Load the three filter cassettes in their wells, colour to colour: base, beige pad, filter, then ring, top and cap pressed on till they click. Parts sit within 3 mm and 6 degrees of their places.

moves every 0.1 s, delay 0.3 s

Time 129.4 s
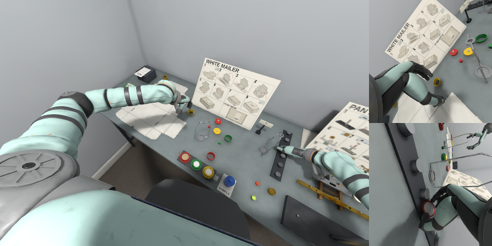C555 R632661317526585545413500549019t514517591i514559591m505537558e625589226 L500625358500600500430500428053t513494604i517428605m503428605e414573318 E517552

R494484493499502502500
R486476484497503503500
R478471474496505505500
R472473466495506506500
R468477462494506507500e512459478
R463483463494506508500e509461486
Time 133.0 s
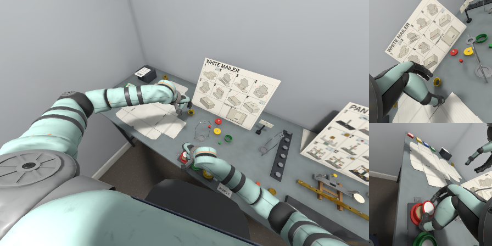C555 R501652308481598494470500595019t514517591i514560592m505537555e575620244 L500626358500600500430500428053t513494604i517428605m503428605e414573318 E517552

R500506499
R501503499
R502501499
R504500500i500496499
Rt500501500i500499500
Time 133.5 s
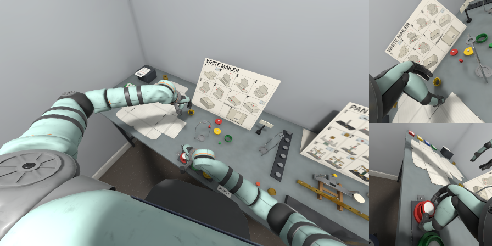C555 R499657308481598494470500595019t514517591i514560592m505537555e574620243 L501626358500600500430500428053t513494604i517428605m503428605e415573318 E517552

Rt500499500i500501500
Rt500498500
Rt500497500i500502500
Rt499496500i499505500m500500501
Rt498494500i499508500m500500504
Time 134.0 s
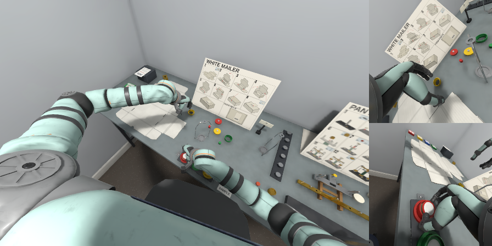C555 R500658308481598494470500595019t514517591i514560592m505537555e575620243 L501626358500600500430500428053t513494604i517428605m503428605e414573318 E517552

Rt498496500m500500505
Rt500498500m500500505
hold
Rm500500502
hold
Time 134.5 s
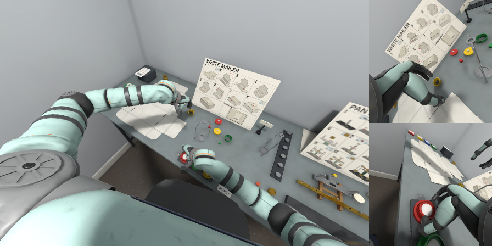C555 R500658308481598494470500595029t512511591i513567592m505537558e575620243 L501626358500600500430500428053t513494604i517428605m503428605e415573318 E517552

Rm500500501
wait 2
R500490499
R500482499
R501480499
R501482499
R500489498
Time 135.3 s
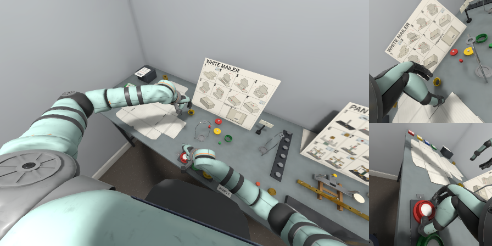C555 R500656308481598494470500595030t513510591i513569592m505537562e575620243 L500626358500600500430500428053t513494604i517428605m503428605e414573318 E517552

hold
hold
hold
Rt500499500i500501501m500500501
Rt501496506i500505507m500501510
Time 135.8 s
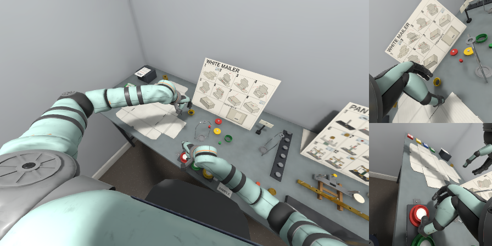C555 R500650308481598494470500595030t513510591i513569592m505537562e575620244 L501626358500600500430500428053t513494604i517428605m503428605e415573318 E517552

Rt501490511i502513512m499510527
Rt501484512i503516511m498535540
Rt501484507i505512506m499546533
Rm500543516
Rt499495499i502503499m500525502
Rm500512499
Ri500502499
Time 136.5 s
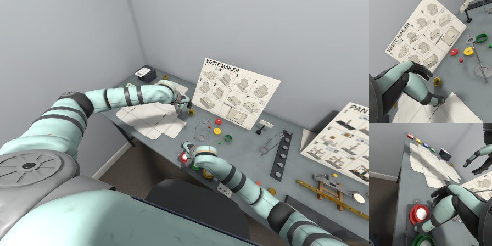C555 R500650308481598494470500595068t514495604i516586605m503563603e575620244 L501626358500600500430500428053t513494604i517428605m503428605e415573318 E517552

Ri500501500m500502500
R501497499500501500500t499507501i500493501m500497500
R502488500500503500500t499513501i500486501m500491500
R505477501500504499500t500516501i500485501m500488500
R513469503500507498500t500513500i500488500m500488500e504494511
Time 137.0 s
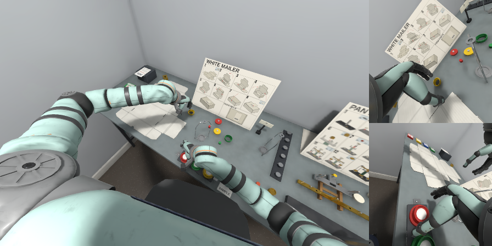C555 R500650308481598494470500595080t513490603i518590604m504590605e575620244 L501626358500600500430500428053t513494604i517428605m503428605e415573318 E517552

R522464506500509498500t500513500i500487500m500488500e516487520
R533466511500510498500t500514500i500488500m500488500e520487516
R543472514499511498500t500508500i500488500m500488500e518491508
R548479515499511497500t500505500i500495500m500488500
R550484516500511497500t500503500i500496500m500495500
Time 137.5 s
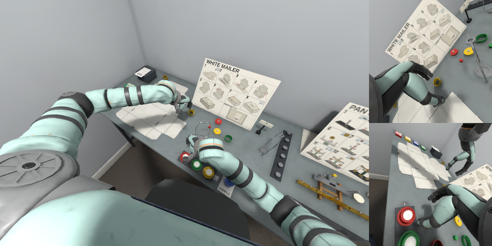C555 R508636311483598496482500598048t513510604i518568605m504573605e577617248 L501626358500600500430500428053t513494604i517428605m503428605e415573318 E517552

R552489517500511497500m500495500
R552493517500511497500t500503500
R552496518500511497500i500497500
R552497518500511497500t500501500i500499500
R552498517500511497500t500503500i500498500m500499500
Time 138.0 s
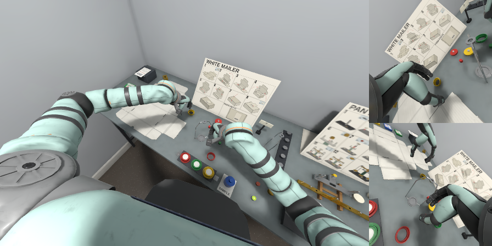C555 R535627320487599498503502600029t513518604i518559605m504560605e588613249 L500626358500600500430500428053t513494604i517428605m503428605e414573318 E517552

R552499517500512497500t500501500i500501500
R552499517500512497500
R552499517500511497500
R552500517500511497500e516486504
R551500517500511497500
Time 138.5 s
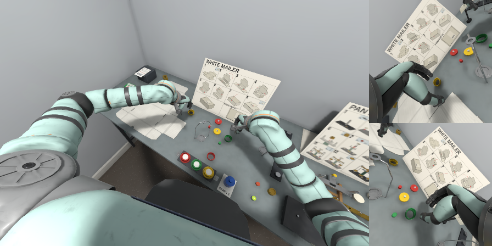C555 R564626330491600500524502597025t513521604i518557605m504558605e598608248 L500626358500600500430500428053t513494604i517428605m503428605e414573317 E517552

R551501517500511497500
R550502517500511497500
R546503515500510497500
R539504513500509497500
R528507509500507498500
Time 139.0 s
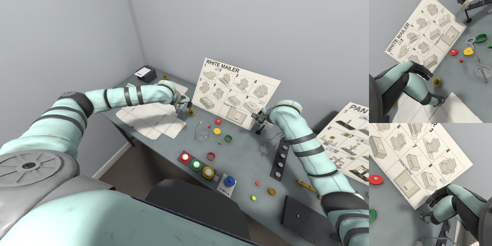C555 R593627340496600500544502590025t513520604i518558605m504558605e605602249 L500626358500600500430500428053t513494604i517428605m503428605e414573317 E517552

R518508506501505498500
R508504502
R501500500
hold
hold
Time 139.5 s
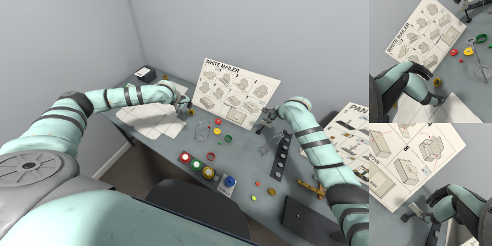C555 R610631346500600500556500583025t513520604i518558605m504558605e607598253 L500626358500600500430500428053t513494604i517428605m503428605e414573317 E517552

hold
hold
R499498499
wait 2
R498507499
R498514498
R499515498
R499513499
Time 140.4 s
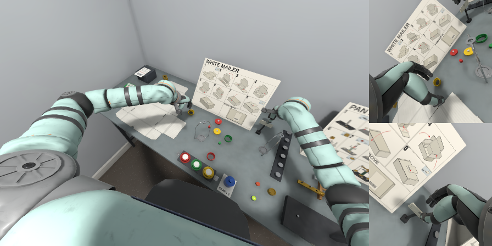C555 R609632346500600501556499583025t513520604i518558605m504558605e607598253 L500626358500600500430500428053t513494604i517428605m503428605e414573317 E517552

R499509499
R500505499500500500500
hold
hold
Rt500503500i500497500m500497500
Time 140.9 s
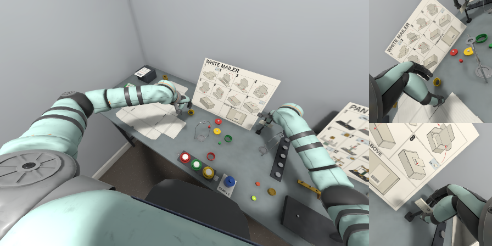C555 R609639346500600500556500583025t513520604i518558605m504558605e605600252 L500626358500600500430500428053t513494604i517428605m503428605e414573317 E517552

Rt500505500i500495500m500495500
Ri500495500m500495500
Rt500504500i500495500m500495500
Rt500504500i500495500m500495500
Rt500504500i500495500m500495500
Rt500504500i500494500m500495500
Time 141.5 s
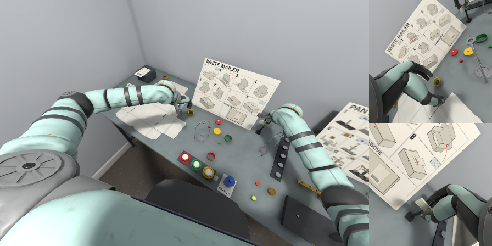C555 R609640346500600500556500583016t513525604i518554605m504554605e605600252 L500626358500600500430500428053t513494604i517428605m503428605e414573317 E517552

Rt500504500i500494500m500495500
Rt500504500i500494500m500495500
Rt500505500i500495500m500495500
Rt500505500
Rt500505498i500496498m500499499
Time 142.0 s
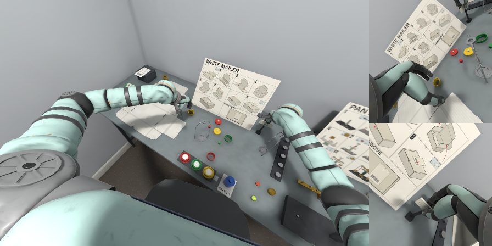C555 R609640346500600500556500583003t513530605i518546606m504546605e605600252 L500626358500600500430500428053t513494604i517428605m503428605e414573317 E517552

Rt501510496i499493497m500498498
Rt501514494i499491496m500496497
Ri499494497
Rt502515494
R500493499t503514495
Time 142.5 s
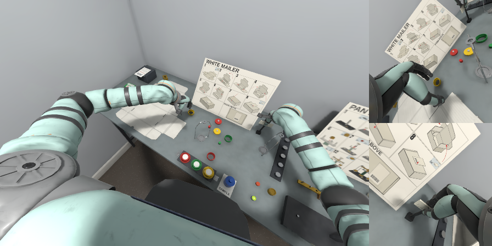C555 R609640346500600500556500583000t512531605i518541605m504544605e605600252 L500626358500600500430500428053t513494604i517428605m503428605e414573317 E517552

R501487498
R506481496
R512478492
R520478486
R527480481e519490485
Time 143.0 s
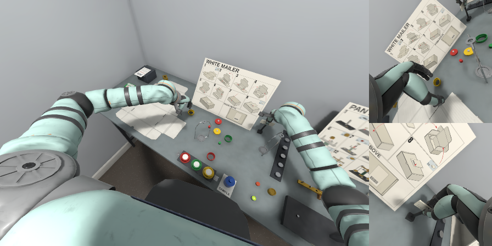C555 R610636346500600500556500583000t512531604i517541605m504544605e606599252 L500626358500600500430500428053t513494604i517428605m503428605e414573317 E517552

R529484476500501500500
R528488472500502500500
R524492469500503500500
R520495466499503500500
R516498463499503500500
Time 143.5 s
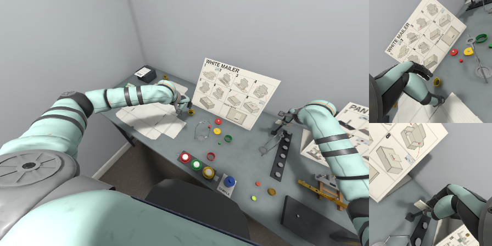C555 R622627337500600501557499582000t512531605i517541605m504544605e614595245 L500626358500600500430500428053t513494604i517428605m503428605e414573317 E517552

R513501462500503500500
R511503461500503500500
R511505462500503500500
R513510464499503500500
R514514467499502500500
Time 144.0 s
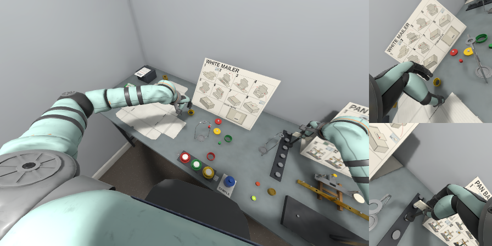C555 R632626317500600501561499579000t512531605i517541605m504544605e621594227 L500626358500600500430500428053t513494604i517428605m503428605e414573318 E517552

R512517474500502500500
R509519482
R505516490
R501512496
R499506499
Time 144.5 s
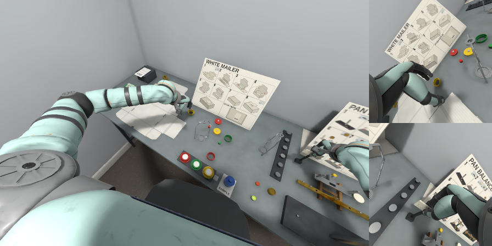C555 R639634301500600501564500576000t512531605i517541605m504544605e622593209 L500626358500600500430500428053t513494604i517428605m503428605e414573318 E517552

hold
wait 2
R499499500
R500501500t503515494i500496498m500497498
hold
R499499499
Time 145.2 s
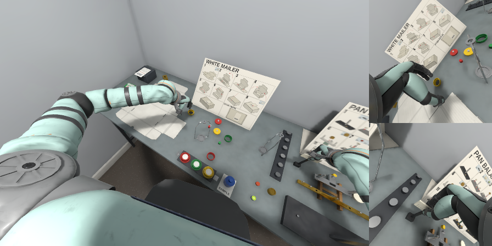C555 R640639299500600500565500576000t512531604i517541605m504544605e620595206 L500626358500600500430500428053t513494604i517428605m503428605e414573318 E517552

hold
R499499499t503511496i500497499m500498499
Rt501504499i500499500m500499500
Rt500499500i500501500m500501500
Rt500498500m500501500
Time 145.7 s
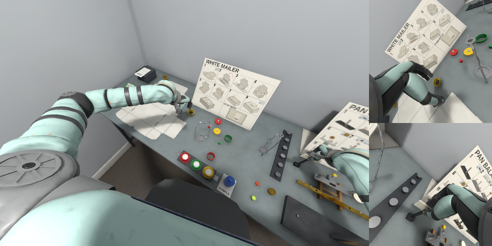C555 R640640299500600500565500576000t512531604i518541605m503544605e620595206 L500626358500600500430500428053t513494604i517428605m503428605e414573318 E517552

Rt500498500i500502501m500502500
Rt500498500i500504501m500503500
Rt500496500i500510501m500506500
Rt501490500i500520501m500511500
Rt501492500i500515500
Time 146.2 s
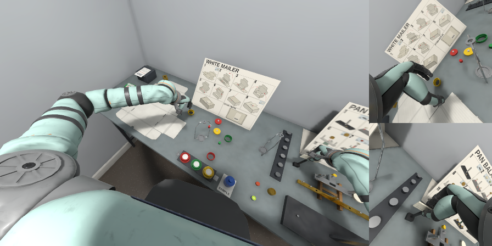C555 R640640299500600500565500576002t512528605i518541605m503545605e620595206 L500626358500600500430500428053t513494604i517428605m503428605e414573318 E517552

Rt501496500i500509499
hold
Rt500501500
Rm500501500
hold
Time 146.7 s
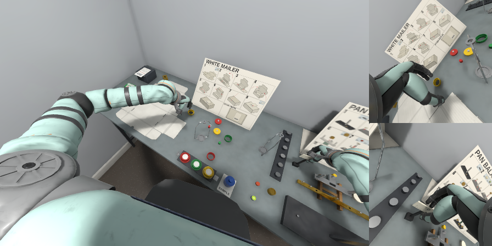C555 R640640299500600500565500576025t513520605i518558606m503556605e620595206 L500626358500600500430500428053t513494604i517428605m503428605e414573318 E517552

hold
R499493499
R499487498
R499481498
R499477499t500497500i500503500m500503500 L500499500
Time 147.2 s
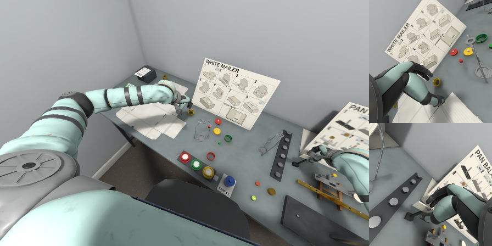C555 R640640299500600500565500576024t513521605i518558605m503558605e620595206 L500626358500600500430500428053t513494604i517428605m503428605e414573318 E517552

R499476501500499500500t500492500i500508500m500508500 L502505506500498500500
R498477504500497500500t500487500i500513500m500513500 L504512514500495500500
R496477517500493500500t500488500i500511500m500511500 L508519522500492499500
R494478532500489500500i500507500 L511524529500490499500
R491484543500487500500 L512528533500489500500
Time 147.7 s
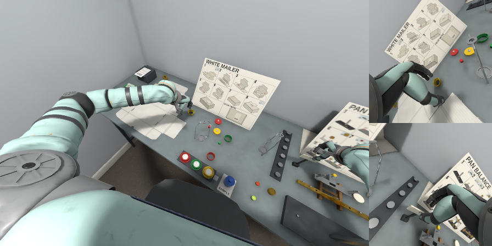C555 R640630299500600501564500577030t513518605i518561605m503561605e623591206 L501627360500600500431500427053t513494604i517428605m503428605e415574318 E517552

R488491550500486500500 L512530535501488500500
R484495550500485500500 L511529531501489500500
R477497547501485500500 L509526526501490500500
R467498539501485500500 L506520518501492500500
R458498531501485500500 L503514510501495500500
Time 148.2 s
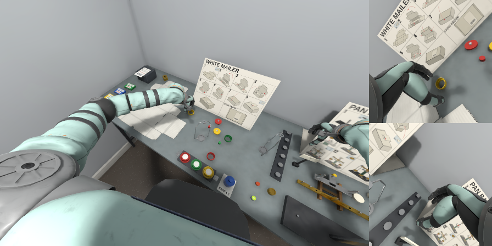C555 R636622317500600500547500588052t513507605i518572605m503571605e625589223 L507641376500600499446499416053t513494604i517428605m503428605e431582320 E517552

R451499524501485500500 L501507504
R449502518501486500500
R454507514500487500500
R463511511500488500500
R476514507501491500500
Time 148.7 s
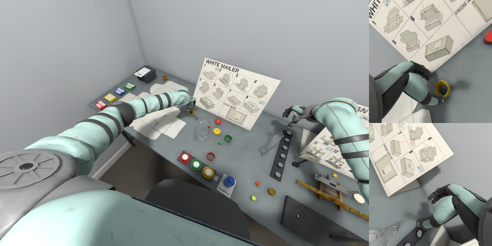C555 R617621338500600500520500598052t513506605i518572605m503571605e619590242 L510652384500600499456499410053t513494604i517428605m503428605e444586319 E517552

R488514503501494500500
R495509500
hold
hold
R500498499500500500500
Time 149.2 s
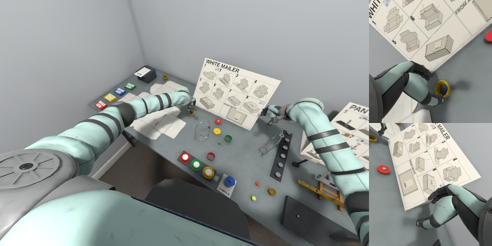C555 R601628343500600500501500600052t513506605i518572605m503571605e613594248 L510652385500600500456500410053t513494604i517428605m503428605e444586319 E517552

hold
hold
L500508499
L500517500
L499517500
L499512499
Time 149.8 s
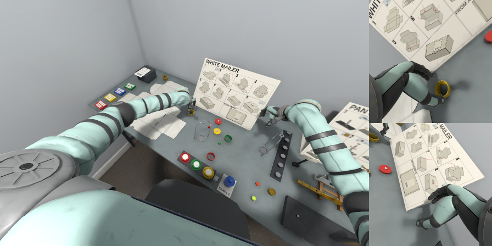C555 R600629344500600500500500600052t513506605i518572605m503571605e613595248 L510652385500600500456500410053t513494604i517428605m503428605e444586319 E517552

L499508499
L500505499
R499498499
hold
L499498499t500497500i500503500m500503500
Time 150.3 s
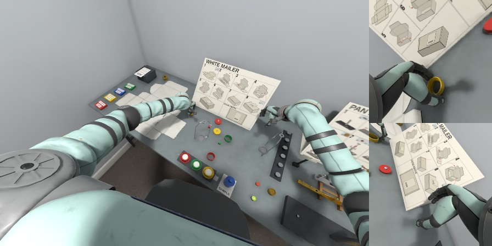C555 R600629344500600500500500600052t513506605i518572605m503571605e613595248 L510660385500600500456500410053t513494604i517428605m503428605e448589317 E517552

Lt500494500i500505500m500505500
hold
Lt500495500i500505500m500505500
Lt500496500i500505500m500505500
Lt500496500i500505500m500505500
Lt500501500i501500500m500505500
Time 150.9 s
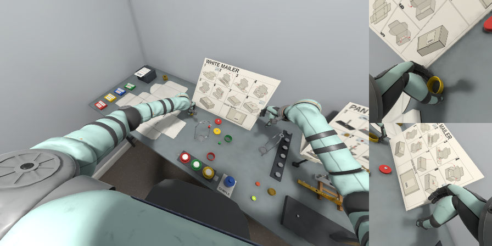C555 R600629344500600500500500600052t513506605i518572605m503571605e613595248 L510661385500600500456500410044t513489604i517433605m503432605e449590317 E517552

Li500499500m500505500
Lt500495500i500503500m500501500
Lt501485498i500509499m500502499
hold
Lt501489498i500507499
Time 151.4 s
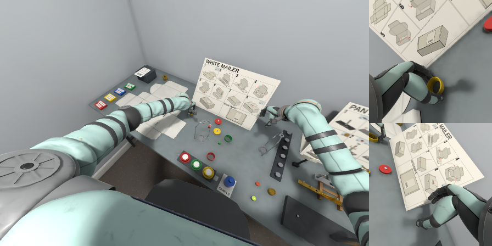C555 R600629344500600500500500600052t513506605i518572605m503571605e613595248 L510661385500600500456500410040t513489605i518435605m503438606e449590317 E517552

Lt501488498i499508498m501504499
Lt501486498i499510498m501505499
hold
Lt501485497
hold
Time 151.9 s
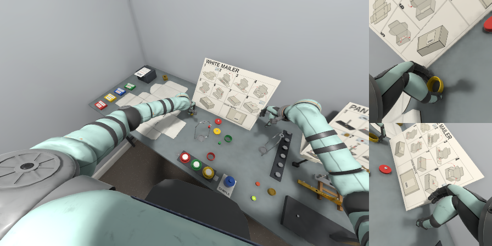C555 R600629344500600500500500600052t513506605i518572605m503571605e613595248 L510661385500600500456500410036t513486604i518437605m503437605e449590317 E517552

hold
L499498498
Lt501484497i499511498
Lt501483497m500505498
hold
L499498499m500506498
L499492499500501500500t502482496i500512497
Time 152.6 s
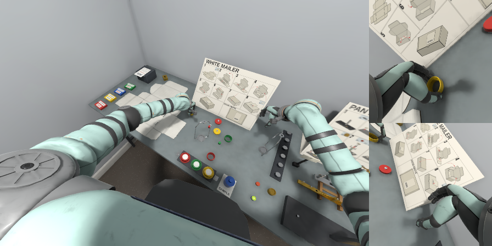C555 R600629344500600500500500600052t513506605i518572605m503571605e613595248 L510661385500600500456500410036t513486604i518437605m504437605e449590317 E517552

L498482498500502500500
L495474492500505499500t502481496
L491468483499509499500i499512498e466487505
L485470472499511499500t502479495i499514497m500507498e458486502
L479478460499513499500
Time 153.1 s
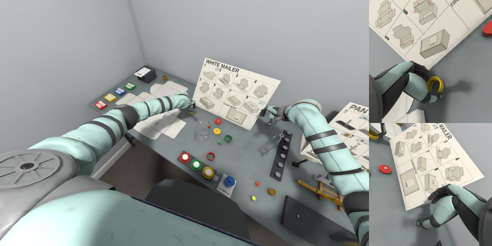C555 R600629344500600500500500600052t513506605i518572605m503571605e613595248 L510656384500600500454500411036t513486604i518437605m503437605e446589318 E517552

L476487454498514499500
L476494451498514500500
L479497449498513500500
L482499448498513499500
L487500447498514499500
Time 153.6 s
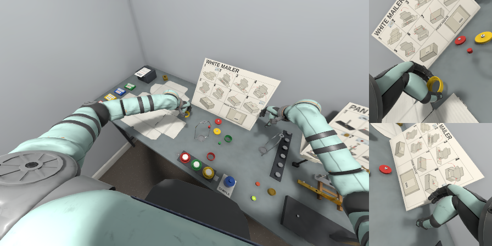C555 R600629344500600500500500600052t513506605i518572605m503571605e613595248 L501645366502600499435500424035t513485604i518437605m503437605e423583317 E517552

L493500446498514499500
L500499446497514499500
L507499446498514500500
L514500448498514500500
L521499450498513499500
